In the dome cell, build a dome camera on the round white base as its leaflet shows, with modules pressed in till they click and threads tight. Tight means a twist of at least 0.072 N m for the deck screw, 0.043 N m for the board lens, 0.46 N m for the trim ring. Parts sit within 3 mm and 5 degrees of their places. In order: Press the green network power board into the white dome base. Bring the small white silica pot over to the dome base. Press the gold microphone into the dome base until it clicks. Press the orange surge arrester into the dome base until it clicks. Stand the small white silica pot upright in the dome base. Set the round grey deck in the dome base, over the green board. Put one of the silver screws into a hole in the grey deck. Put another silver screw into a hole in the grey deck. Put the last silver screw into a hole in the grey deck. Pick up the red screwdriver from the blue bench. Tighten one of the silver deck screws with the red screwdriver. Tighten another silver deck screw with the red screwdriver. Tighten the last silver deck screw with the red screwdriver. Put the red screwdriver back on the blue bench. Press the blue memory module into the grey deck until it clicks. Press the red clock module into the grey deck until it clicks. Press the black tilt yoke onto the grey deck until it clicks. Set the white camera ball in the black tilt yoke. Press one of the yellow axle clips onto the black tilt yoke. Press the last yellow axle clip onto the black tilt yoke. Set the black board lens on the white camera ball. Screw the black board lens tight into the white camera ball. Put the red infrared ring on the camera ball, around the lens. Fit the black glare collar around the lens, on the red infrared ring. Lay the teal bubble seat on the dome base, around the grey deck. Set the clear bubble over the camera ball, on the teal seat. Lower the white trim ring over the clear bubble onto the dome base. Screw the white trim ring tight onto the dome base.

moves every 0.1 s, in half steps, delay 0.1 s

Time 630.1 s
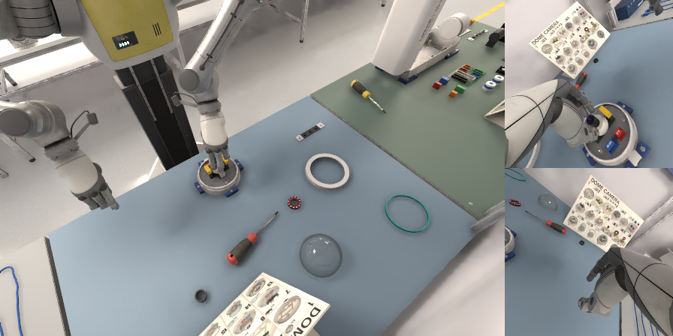C555 R403638327500600500558500419022t514524634i516577635m507547580r489543571e315541338 L466650366499600500468500595031t515473634i525426636m507426635r489456571e508533420

L498500502500392498500
L498500504500390498500
L498500504500388498500
L498498504500388500500
L498498504502390500500
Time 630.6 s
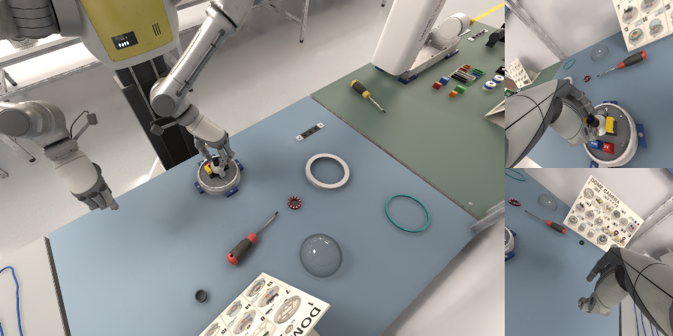C555 R403639327500600500558500419022t514524634i516577635m507547580r489543571e315541338 L466650366500600500403500525031t515473634i525426636m507426635r489456571e497544409

L498500504502390500500e474554478
L498500502502390500500
L498500502500388500500
L500500502500388500500
L500500502500390500500
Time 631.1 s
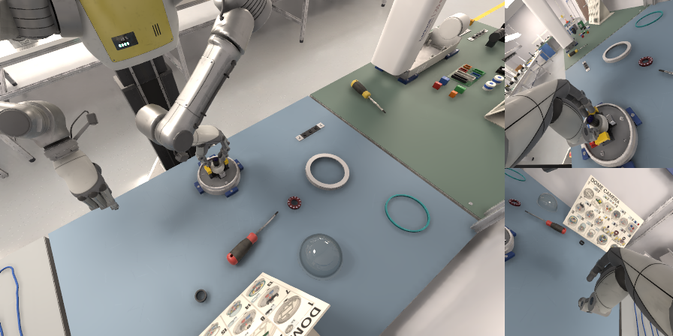C555 R403638327500600500558500419022t514524634i516577635m507547580r489543571e315541338 L465650366500600500427500432031t515473634i525426636m507426635r489456571e493557405

L500500502500390500500
L500500502500390500500
L502498502500390502500
L502498502498390502500
L502500504498388502500
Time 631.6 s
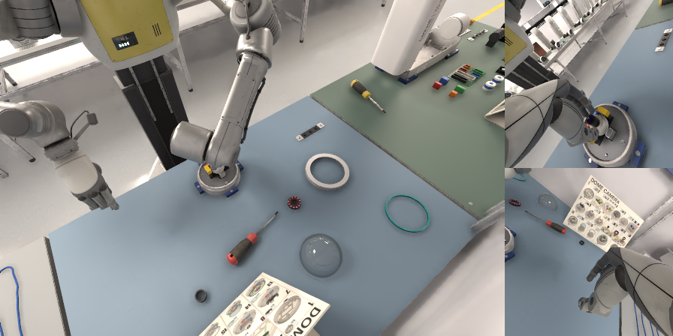C555 R403638327500600500558500419022t514524634i516577635m507547580r489543571e315541338 L465650365501600500518500402031t515473634i525426636m507426635r489456571e499570408

L502500504500388502500
L502498502500390502500
L502498502498390502500e576508574
L502498504498388502500
L502496504498392502500
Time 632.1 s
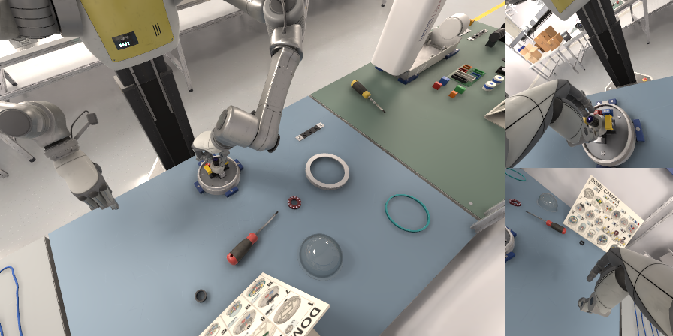C555 R403638327500600500558500419022t514524634i516577635m507547580r489543571e315541338 L466651365501600501593499463031t515473634i525426636m507426635r489456571e518575424

L502496502496406502500
L500496502496426502500
L500498502498458504500
hold
L500498504498498502500
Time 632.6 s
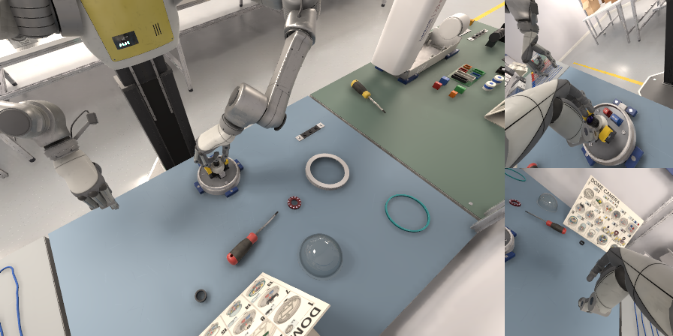C555 R403638327500600500558500419022t514524634i516577635m507547580r489543571e315541338 L466650365500600501597500526031t515473634i525426636m507426635r489456571e530572438

L500498504
hold
Lt500499500i500502500m500502500
L500498502t501495500i500506500m500505500
Lm500505500
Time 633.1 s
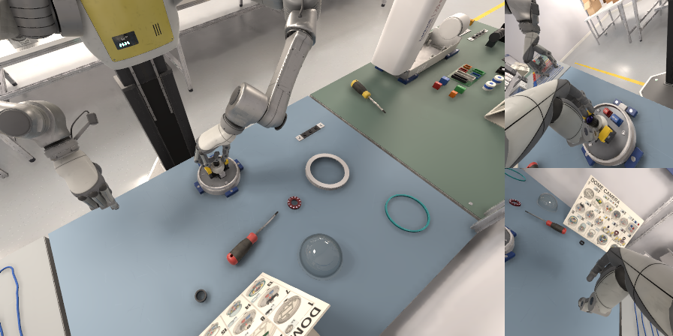C555 R403638327500600500558500419022t514524634i516577635m507547580r489543571e315541338 L466650365500600500597500526029t515472634i525427636m507427635r489456571e530572439

Lt501496500i500506500m500505500
Lt501496500i500506500m500505500
Li500506500m500505500
Lt501496500i500506500m500505500
Lt500501500i500501499m500505500
